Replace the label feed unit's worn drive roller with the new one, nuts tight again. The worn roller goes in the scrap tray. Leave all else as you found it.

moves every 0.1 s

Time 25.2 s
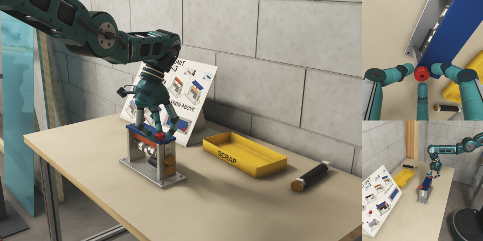C519 R484600507517598510584480550035t500474653i522513653m478513653e453527456

R500499501500559501500
R500500501500560500500
R501501501501560500500
R501500501501560500500
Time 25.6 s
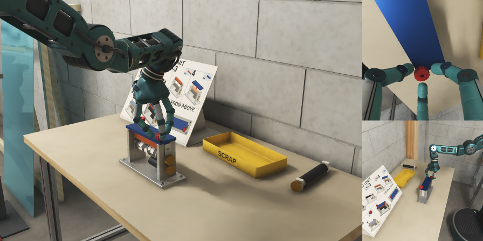C519 R484599508519598495595480477035t500474653i522513653m478513653e452533452

R501500500500560500500
R500501500500560500500
R500502500501560500500
R501501501501560500500
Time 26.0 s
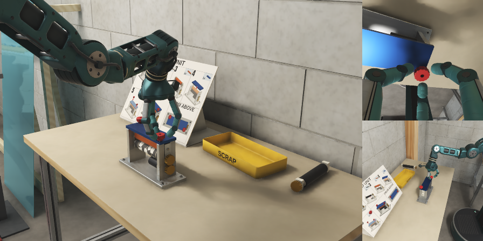C519 R484600507506598482533481408035t500474653i522513653m478513653e449540447

R501501500500559499500
R501501500500555499500
R500501501501535500500
R500500501501514500500
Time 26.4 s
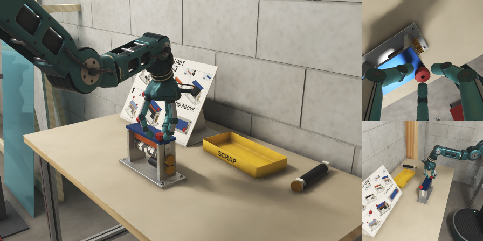C519 R485600508493598483463481409035t500474653i522513653m478513653e446542446

hold
hold
Rt500503500i497498500m503498500
Rt500505500i495497500m505497500
Rt500505500
